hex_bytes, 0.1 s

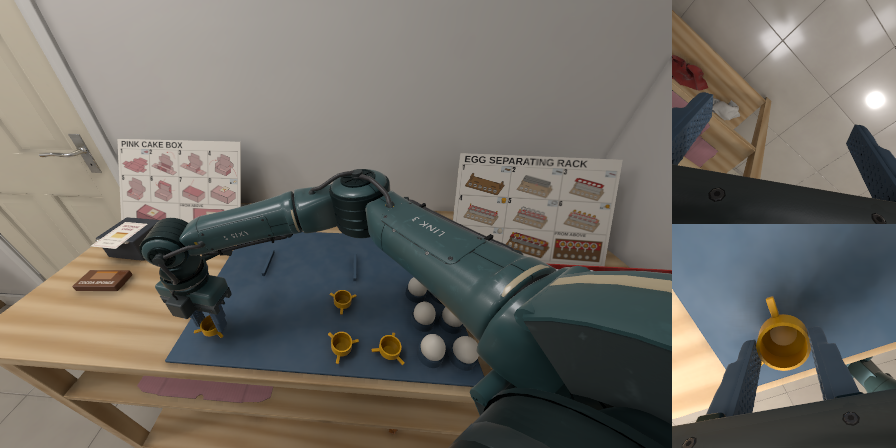R -256 453 293, 0 100 0, 97 0 -23, 40. L -553 302 -84, 0 100 0, -86 0 -51, 110. Base. Head -31 35. Camera 510, 0 58 81, 100 0 0

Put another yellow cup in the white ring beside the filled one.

84D87570D800800800AC0800800800800800800000800800800800800
